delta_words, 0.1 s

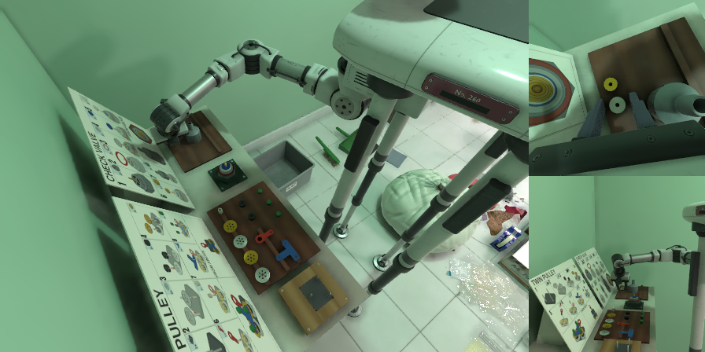R -341 718 700, -24 86 46, 89 0 46, 42. Base. Camera 744, -1 80 60, 100 1 0

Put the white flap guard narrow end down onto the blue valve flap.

R right 0 close 22 B500500500
